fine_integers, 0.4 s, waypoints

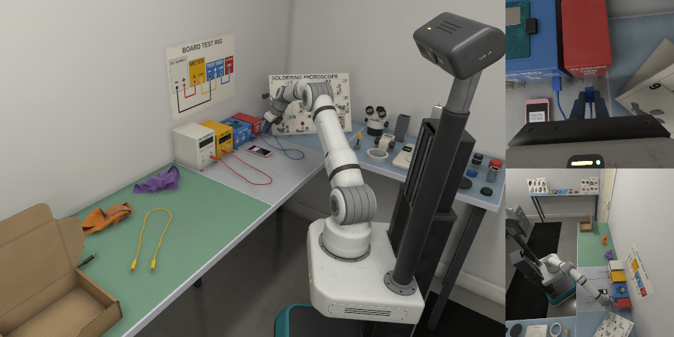R 355 -713 50, 38 -23 -90, -52 -85 0, 16. Base. Camera 299 905 800, 6 -86 -51, -100 -8 2
35484,-71334,5034,28369,-7977,6660,1557,0,0,0

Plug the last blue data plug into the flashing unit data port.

36435,-72313,4617,28375,-7970,6661,0,-2,0,1
